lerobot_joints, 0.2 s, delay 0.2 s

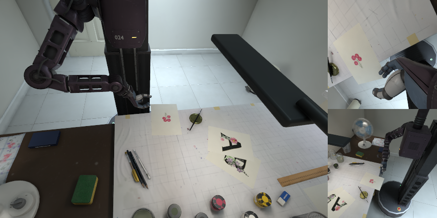R joints 45 37 -101 125 -142 43 -11, 236 82 64, -21 95 -23, 16 -20 -97, 35, tips 13 16 104, 20 63 105, 5 63 105, -8 34 55, -17 33 50. Torso joints 683. Camera 816 5 650, -65 18 -74, 19 98 8
{"j1.pos": 44.6, "j2.pos": 36.8, "j3.pos": -100.9, "j4.pos": 125.4, "j5.pos": -141.9, "j6.pos": 43.3, "j7.pos": -10.6, "grip.pos": 43, "thumb_x.pos": 12.7, "thumb_y.pos": 15.8, "thumb_z.pos": 104.4, "index_x.pos": 19.7, "index_y.pos": 63.1, "index_z.pos": 105.3, "middle_x.pos": 5.2, "middle_y.pos": 63.2, "middle_z.pos": 105.0, "ring_x.pos": -8.0, "ring_y.pos": 34.1, "ring_z.pos": 55.1, "little_x.pos": -17.4, "little_y.pos": 32.7, "little_z.pos": 50.1, "t1.pos": 683.4}

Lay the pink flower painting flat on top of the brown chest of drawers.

{"j1.pos": 34.9, "j2.pos": 38.7, "j3.pos": -99.9, "j4.pos": 113.6, "j5.pos": -145.5, "j6.pos": 26.4, "j7.pos": -7.3, "grip.pos": 43, "thumb_x.pos": 12.8, "thumb_y.pos": 15.5, "thumb_z.pos": 104.4, "index_x.pos": 19.7, "index_y.pos": 63.3, "index_z.pos": 105.3, "middle_x.pos": 5.2, "middle_y.pos": 63.3, "middle_z.pos": 105.1, "ring_x.pos": -8.1, "ring_y.pos": 34.2, "ring_z.pos": 55.1, "little_x.pos": -17.2, "little_y.pos": 32.7, "little_z.pos": 50.2, "t1.pos": 683.9}
